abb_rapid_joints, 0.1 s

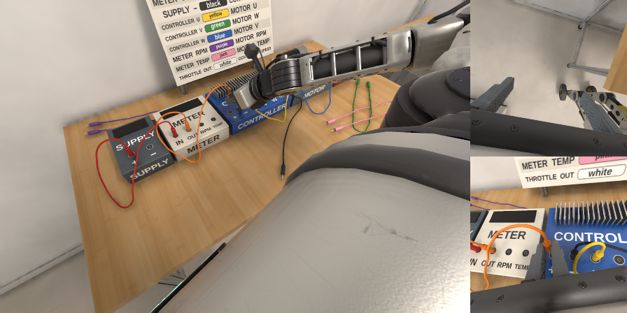R joints 78 90 -105 124 27 -32 64, 448 -362 112, 76 7 -65, 10 -100 0, 11. L joints -25 66 52 127 84 -111 11, 294 429 216, 20 -3 -98, -15 -99 0, 110. Torso joints 474. Base. Head -43 54. Camera 93 -49 477, 43 -39 -81, -68 -73 0
T_ROB_R: MoveAbsJ [78.1,90.3,-104.7,124.0,26.6,-32.3,64.3], vmax, fine, tool0;
T_ROB_R: g_MoveTo 10.6;
T_ROB_L: MoveAbsJ [-24.5,66.4,51.7,126.5,83.8,-111.1,10.8], vmax, fine, tool0;
T_ROB_L: g_MoveTo 110.0;
Set_torso [474.4];
Set_base [0.0,0.0,0.0];
Set_head [-42.7,54.4];

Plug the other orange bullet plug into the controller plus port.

T_ROB_R: MoveAbsJ [76.3,89.4,-105.9,123.2,19.9,-31.0,70.0], vmax, fine, tool0;
T_ROB_R: g_MoveTo 0.0;
T_ROB_L: MoveAbsJ [-24.6,66.3,51.7,126.6,83.8,-111.2,10.8], vmax, fine, tool0;
